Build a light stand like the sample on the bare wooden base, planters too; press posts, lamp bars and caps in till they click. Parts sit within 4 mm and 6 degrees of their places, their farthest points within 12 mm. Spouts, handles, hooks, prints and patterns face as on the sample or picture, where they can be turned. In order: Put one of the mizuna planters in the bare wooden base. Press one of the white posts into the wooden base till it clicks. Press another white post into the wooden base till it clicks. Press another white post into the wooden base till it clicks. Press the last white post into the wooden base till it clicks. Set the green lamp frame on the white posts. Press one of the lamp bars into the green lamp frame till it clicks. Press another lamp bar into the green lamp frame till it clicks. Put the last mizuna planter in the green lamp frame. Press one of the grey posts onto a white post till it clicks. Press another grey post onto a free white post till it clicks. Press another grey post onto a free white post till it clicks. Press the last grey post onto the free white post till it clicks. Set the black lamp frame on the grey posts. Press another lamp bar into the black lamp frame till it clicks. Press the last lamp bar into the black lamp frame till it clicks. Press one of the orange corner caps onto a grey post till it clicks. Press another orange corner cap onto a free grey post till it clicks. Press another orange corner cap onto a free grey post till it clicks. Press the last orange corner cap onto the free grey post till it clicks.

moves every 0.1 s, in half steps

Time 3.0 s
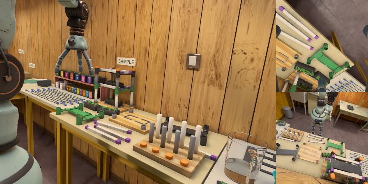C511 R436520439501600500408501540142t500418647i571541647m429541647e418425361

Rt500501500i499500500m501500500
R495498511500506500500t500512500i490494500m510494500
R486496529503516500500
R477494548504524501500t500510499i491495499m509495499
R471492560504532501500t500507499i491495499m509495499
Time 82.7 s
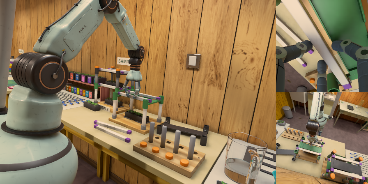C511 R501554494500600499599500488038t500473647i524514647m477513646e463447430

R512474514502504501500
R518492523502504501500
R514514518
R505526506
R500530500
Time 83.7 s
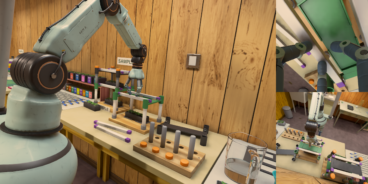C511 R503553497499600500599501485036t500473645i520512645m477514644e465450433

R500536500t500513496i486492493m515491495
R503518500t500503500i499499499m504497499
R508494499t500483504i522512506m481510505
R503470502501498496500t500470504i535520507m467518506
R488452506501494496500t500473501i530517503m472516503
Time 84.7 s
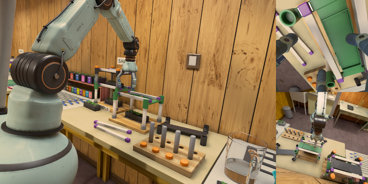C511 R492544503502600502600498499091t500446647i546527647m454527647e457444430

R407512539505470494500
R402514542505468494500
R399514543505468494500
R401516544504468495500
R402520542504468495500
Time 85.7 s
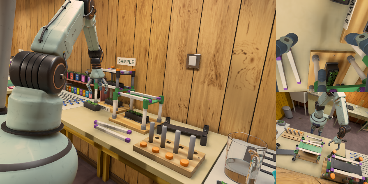C511 R442561524511599511584484553091t500446646i546527647m454527647e437452444

R421566534503474492500
R421566534503476492500
R425564532502476494500
R441552526501480496500
R458536516502486497500
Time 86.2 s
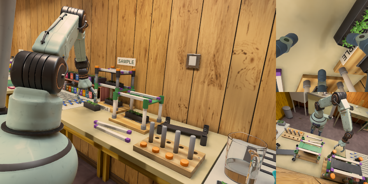C511 R422578533515598515569479570091t500446646i546527647m454527647e426465455

R478518509
hold
hold
hold
B504500500
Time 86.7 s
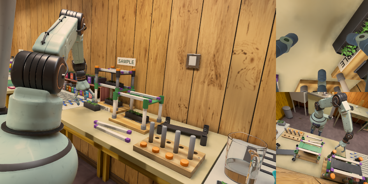C511 R419580534515597517567478571091t500446646i546527647m454527647e424467456

B516501501
B529502502
B535503502
B529502501
B514501500
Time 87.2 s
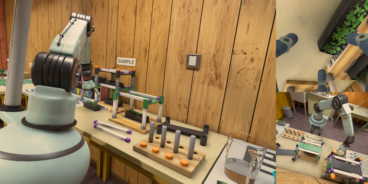C511 R426581546514598516566478572091t500446646i546527647m454527647e431467467

hold
hold
hold
hold
hold
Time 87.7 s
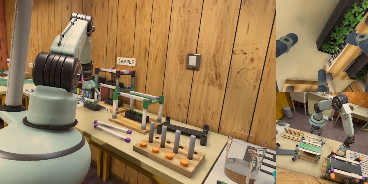C511 R426580546515598517566478571091t500446646i546527647m454527647e432467467

hold
hold
hold
R499506519
R496510539
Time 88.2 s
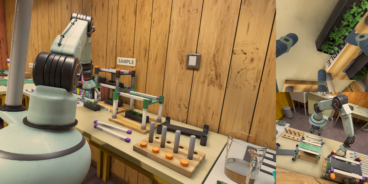C511 R426580547515597517566478571091t500446646i546527647m454527647e431468468

R493516557
R492518568
R495516558
R495510541501498498500
R497504520
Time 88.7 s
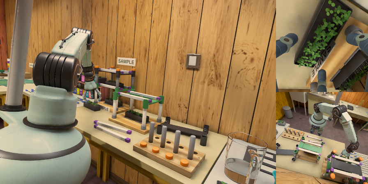C511 R425584562515598516566478572091t500446646i546527647m454527647e429483476

hold
hold
hold
R502514501
R503530500
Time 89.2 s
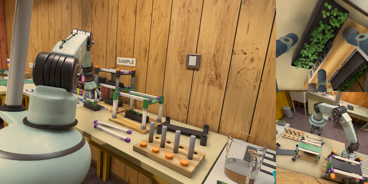C511 R424585563515597517566477572091t500446646i546527647m454527647e429485476

R503536500
R500532500
R497520498
R496506495
R491500488
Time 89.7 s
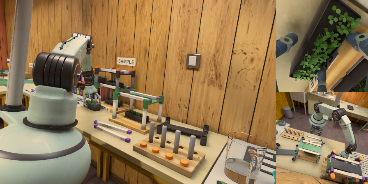C511 R424592562515597517566477572091t500446646i546527647m454527647e429488478

R486500485
R483500483
R485500484
R489500487500502500500
R495496494
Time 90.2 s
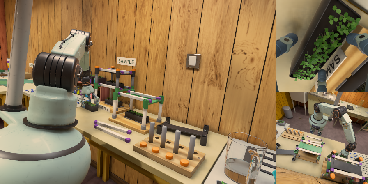C511 R421592558515597517566477572091t500446646i546527647m454527647e427484476

R498476499498500503500
R502456501494500505500
R505462506486500512500
R508480509479500519500
R508492509479500519500
